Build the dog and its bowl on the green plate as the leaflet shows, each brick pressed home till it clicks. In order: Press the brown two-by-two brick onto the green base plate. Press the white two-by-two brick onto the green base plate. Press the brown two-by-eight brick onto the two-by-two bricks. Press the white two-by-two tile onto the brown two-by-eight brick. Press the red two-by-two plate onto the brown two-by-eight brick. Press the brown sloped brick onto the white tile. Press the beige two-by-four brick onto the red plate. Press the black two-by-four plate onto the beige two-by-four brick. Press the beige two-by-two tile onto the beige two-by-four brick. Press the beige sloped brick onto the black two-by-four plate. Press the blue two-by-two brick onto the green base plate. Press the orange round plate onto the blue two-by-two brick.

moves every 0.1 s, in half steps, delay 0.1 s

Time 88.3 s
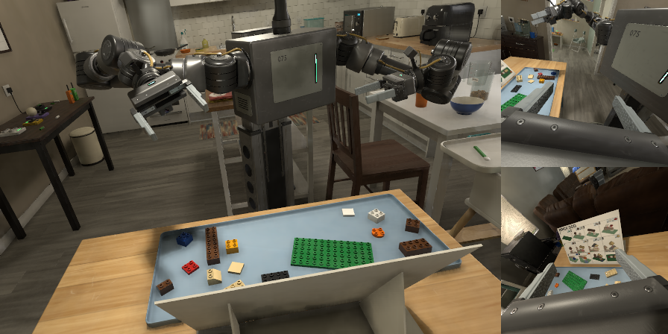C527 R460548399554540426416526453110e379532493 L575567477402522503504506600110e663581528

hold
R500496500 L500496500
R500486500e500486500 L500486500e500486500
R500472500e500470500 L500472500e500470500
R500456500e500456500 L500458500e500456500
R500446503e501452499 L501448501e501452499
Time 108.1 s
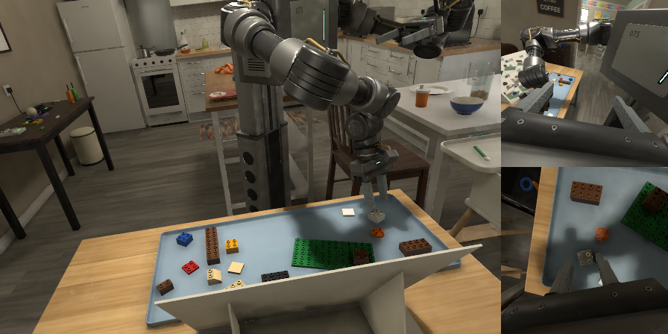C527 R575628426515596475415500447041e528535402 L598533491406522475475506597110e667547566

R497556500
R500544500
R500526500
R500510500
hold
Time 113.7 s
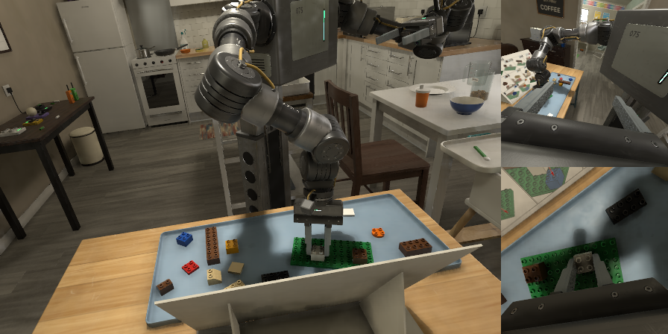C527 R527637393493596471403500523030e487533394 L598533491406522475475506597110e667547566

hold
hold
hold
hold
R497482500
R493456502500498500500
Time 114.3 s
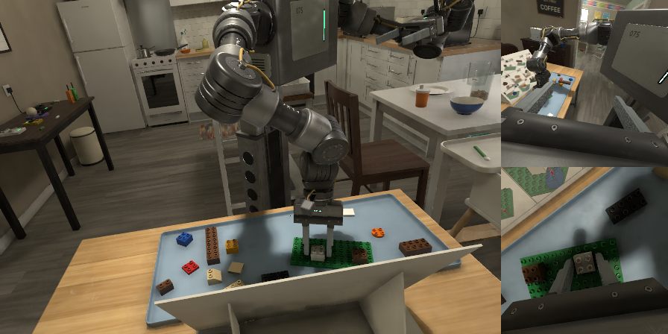C527 R527637393493596472403500523041e486532394 L598533491406522475475506597110e667547566

R475438506500494500500
R442438514500488500500
R413454521500486500500
R397476526500484500500
R392490529500482500500
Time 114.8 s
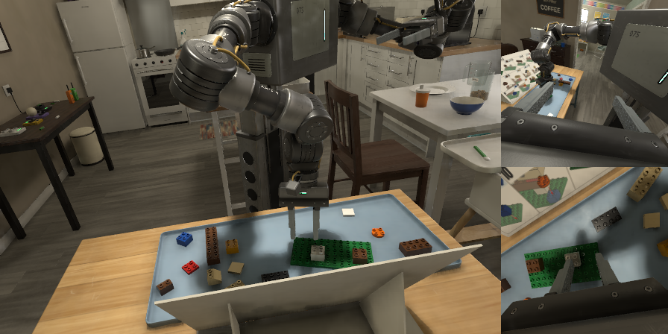C527 R515624396496596471401500515041e466525396 L598533491406522475475506597110e667547566

R392496529500482500500
R396494527500484500500
R393494527500482500500
R393494527500482500500
R393494527500482500500
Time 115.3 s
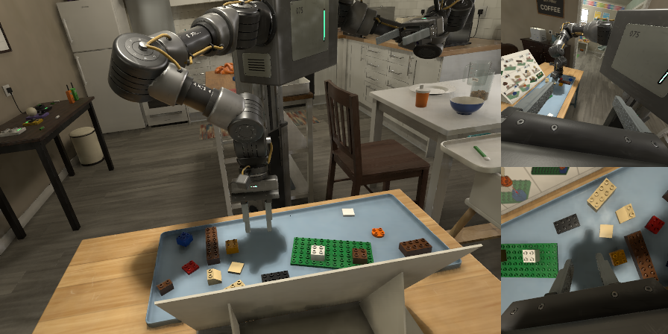C527 R490623402500596471400500500041e440520407 L598533491406522475475506597110e667547566

R393498527500484500500e394454595
R394504529500484500500e407460602
R413514524501486499500e435470576
R442528517500490500500e479482527
R472530506e504494496
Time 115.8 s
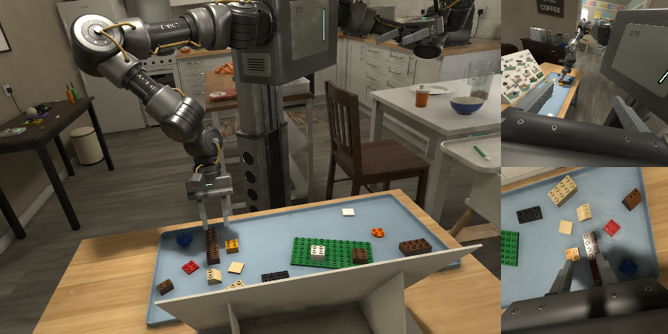C527 R464623409504596471401500487041e416510430 L598533491406522475475506597110e667547566

R492520500500498500500e508500491
hold
hold
hold
hold
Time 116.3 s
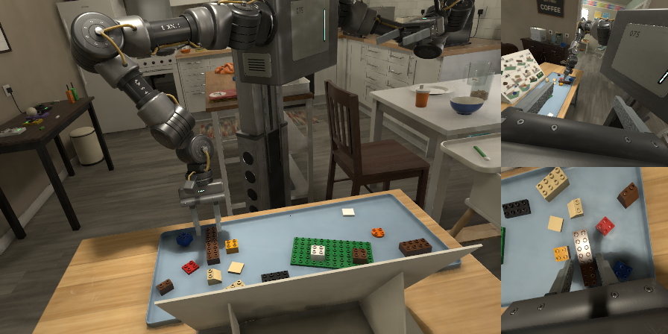C527 R461627410504596471401500484041e416510429 L598533491406522475475506597110e667547566

hold
R501526499e522510474
R500552500e543524450
R501558501e546532447
R501544499e536528463
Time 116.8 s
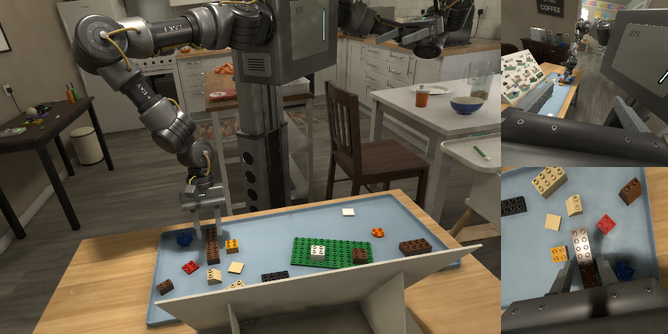C527 R460632410504596471401500484041e420512424 L598533491406522475475506597110e667547566

R500524500
R499510501
R500502503
hold
hold
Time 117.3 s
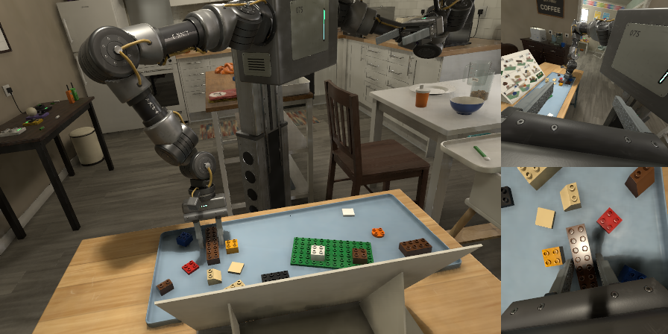C527 R460639410504596471401500484041e425516419 L598533491406522475475506597110e667547566

R500500500500500500480
R500500500
hold
hold
hold
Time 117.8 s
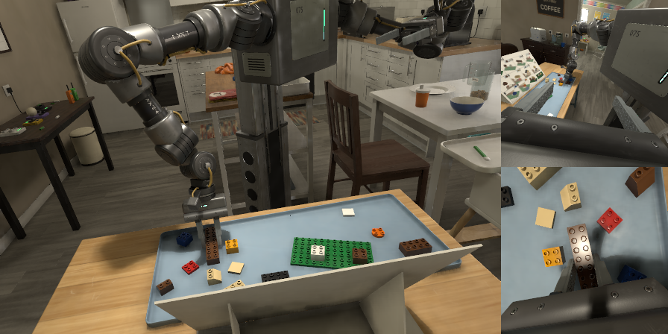C527 R461639410504596471401500484030e425516419 L598533491406522475475506597110e667547566

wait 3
R506468500500496500500
R515440495499488501500
R542430491499476501500
R570442485497468503500
R590464479499462504500
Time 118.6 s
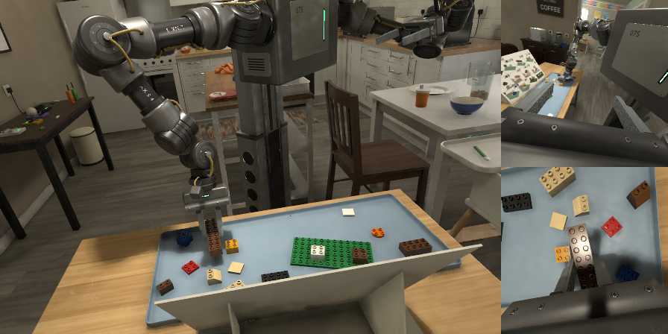C527 R466628409507595471404499473030e421510424 L598533491406522475475506597110e667547566

R597484474499460504500
R596494476499460504500
R592494477497462503500
R592494480497462503500
R589494480496462501500
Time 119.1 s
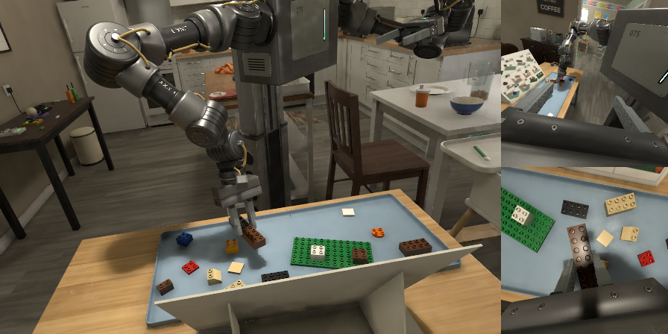C527 R490624403514595473418495442030e432518413 L598533491406522475475506597110e667547566

R590496481496460501500
R592496480496460501500
R590496479497462503500
R593494479497462503500
R596494478496462501500
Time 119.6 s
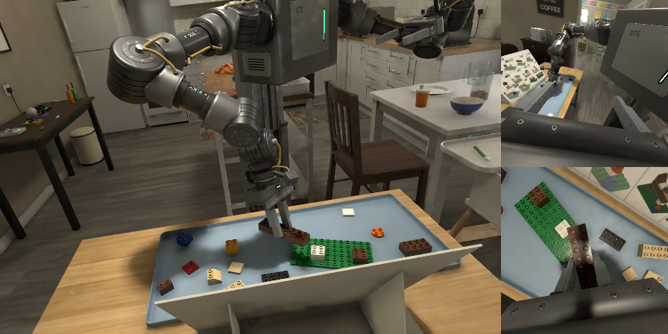C527 R513623397521595476443492418030e447524404 L598533491406522475475506597110e667547566

R597496480497460500500
R599504478496460499500
R596514478494464500500
R568526485497474500500
R534532494499486499500
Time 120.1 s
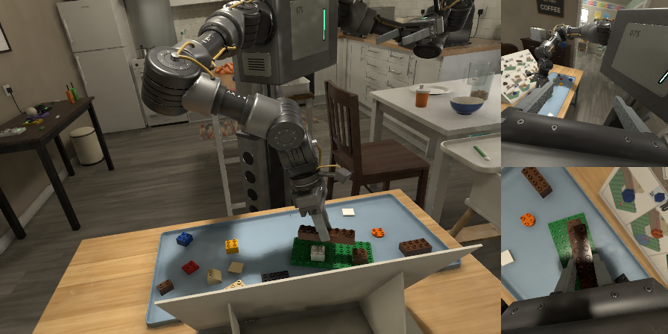C527 R535624392527594480471489405030e461529398 L598533491406522475475506597110e667547566

R507524498499494499500
hold
R499500499
hold
hold
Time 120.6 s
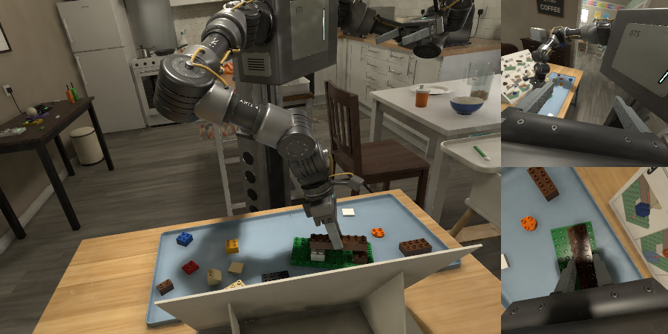C527 R539628391529594481477488403030e465532398 L598533491406522475475506597110e667547566

hold
R499504501
R497510500
R497512500
R500510500
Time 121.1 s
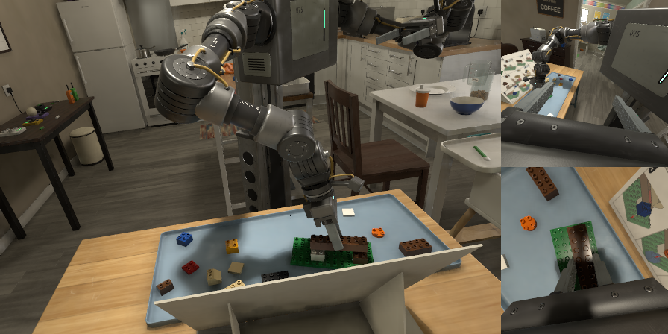C527 R539629391529594481477488403030e466532398 L598533491406522475475506597110e667547566

hold
R503502497
R503500494
R503500494
R503502497506500500500
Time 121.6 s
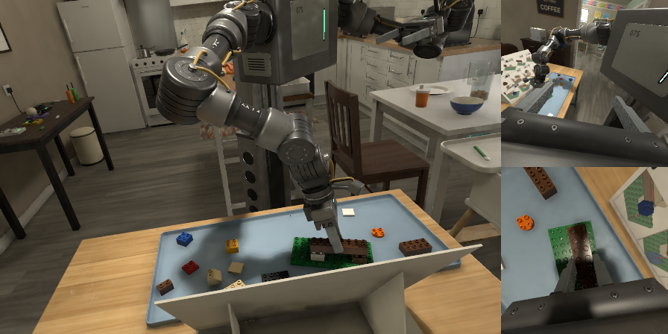C527 R540631391529594481477488403030e466533398 L598533491406522475475506597110e667547566

R501502499510500501500
R501504499516500501500
R500508500520500500500e507492496
R500514500
R499520499506500500500
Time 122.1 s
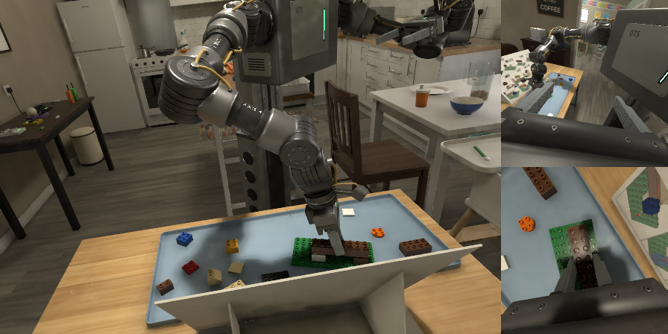C527 R540632390528595491477498403030e467532397 L598533491406522475475506597110e667547566

R497522500
R497524500
hold
R497518500
R497510500
R497502500
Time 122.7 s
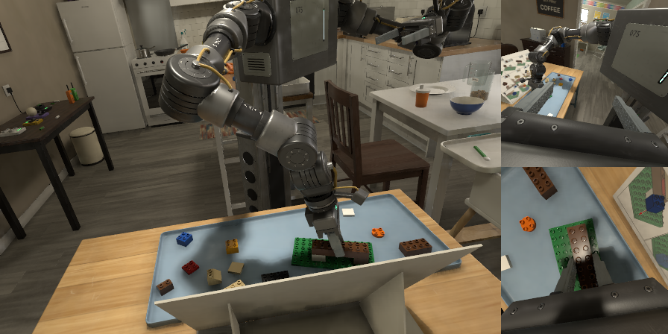C527 R540632390529595493477500403030e468532397 L598533492406522475475506597110e667547566

hold
hold
R499500501
hold
hold
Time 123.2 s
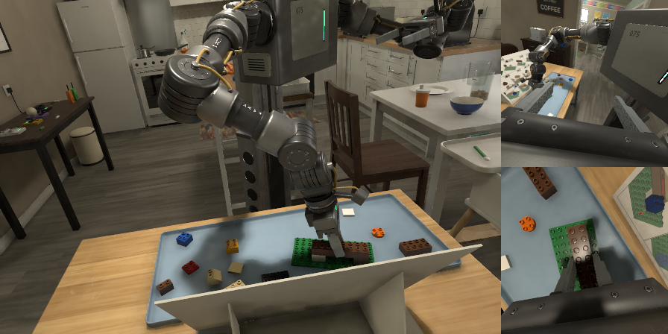C527 R540632390529595493477500403030e468532397 L598533491406522475475506597110e667547566

hold
R500502500500500500511
hold
hold
hold
hold
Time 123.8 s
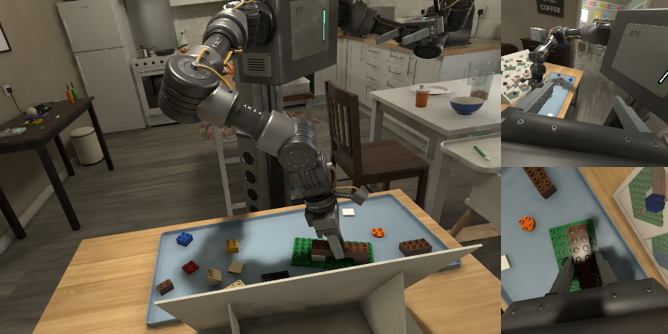C527 R540633390529595493477500403041e468532397 L598533491406522475475506597110e667547566

hold
R501484504
R504456510
R513440529500498500500
R525446560500496500500
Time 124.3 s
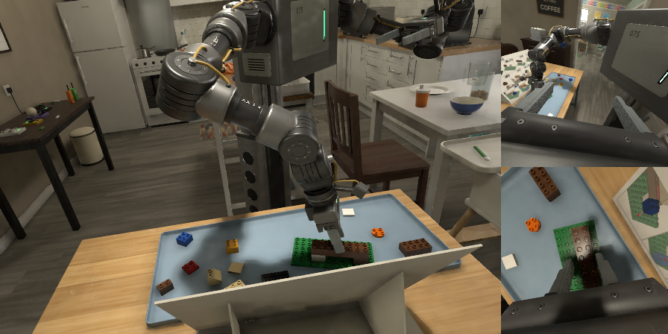C527 R541626393529595493478500403041e467529397 L598533491406522475475506597110e667547566

R535466587500494500500
R540486600500494500500
R541498601500494500500
R541504604501494501500e578520492
R541506604
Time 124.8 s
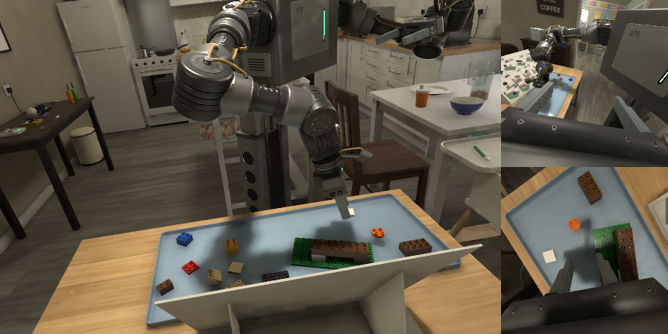C527 R551621416529595495482500402041e478532395 L598533491406522475475506597110e667547566

R541510604500496500500
R533520587500496500500
R524532559500496500500
R513530532
hold
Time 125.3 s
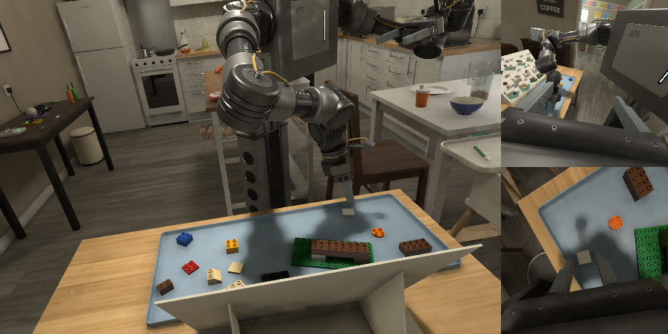C527 R558626435529596495485500401041e495539396 L598533491406522475475506597110e667547566

R500504503
hold
hold
R500530500500498500500
R500558500500496500500
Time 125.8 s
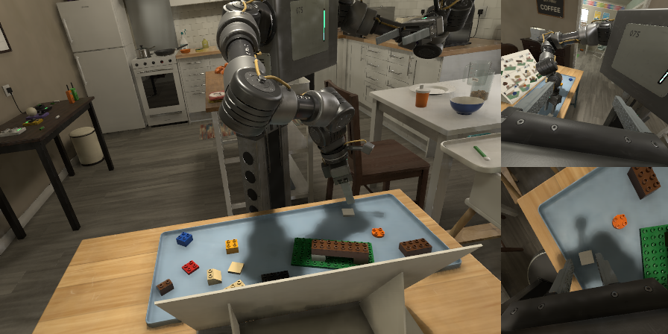C527 R559628435530595495485500401041e496541396 L598533491406522475475506597110e667547566

R499564499
R500546500
R500526500
R500510500
R500502500
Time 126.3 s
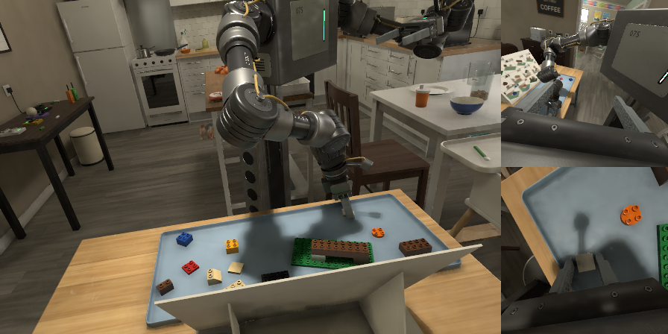C527 R559640435529595496487500401041e493549399 L598533491406522475475506597110e667547566

hold
hold
R500500500500500500480
hold
hold
hold
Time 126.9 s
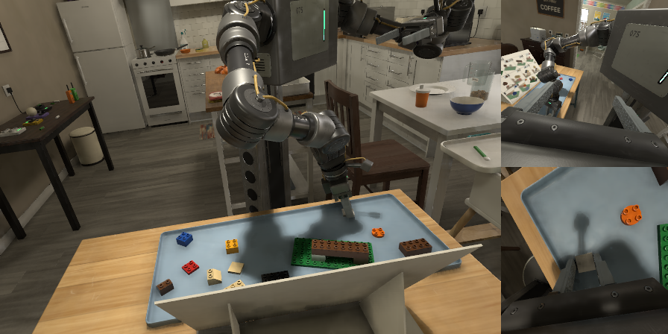C527 R559640435529595496487500401031e493549399 L598533491406522475475506597110e667547566

hold
hold
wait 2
R499468496e504474490
R495438485499502501500e507452481
R488424458499504504500
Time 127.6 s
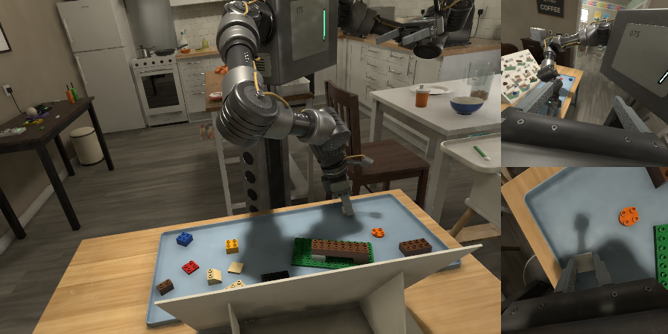C527 R558634434530595495486499401031e494544397 L598533491406522475475506597110e667547566

R479434430496506507500
R471452406494506509500
R470470393494506509500
R470480387496506507500
R468484389494506509500
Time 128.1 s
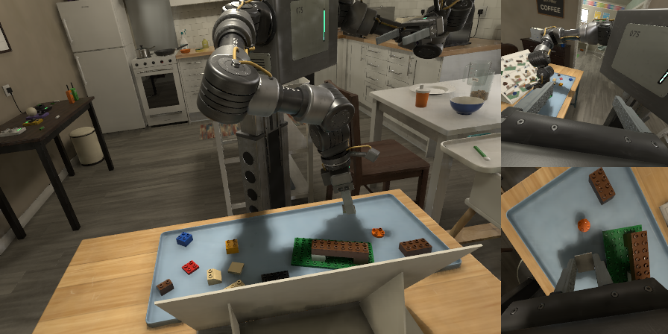C527 R552623414524597491482495402031e486533394 L598533491406522475475506597110e667547566

R470488390493506507500
R471496397494506506500e476476499
R479514427496504504500e489492500
R488526458
R495522485499502501500
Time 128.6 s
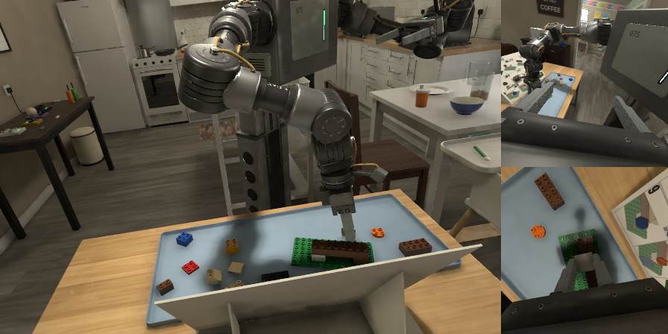C527 R545624390518597487478491403031e478528394 L598533491406522475475506597110e667547566

hold
hold
R500500503
hold
hold
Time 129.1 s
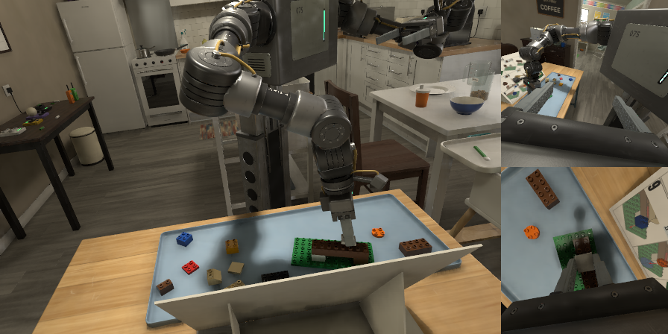C527 R545625389517597486478490403031e478529394 L598533491406522475475506597110e667547566

R499506501
R499512501
R499514501
R500508500
R497504500
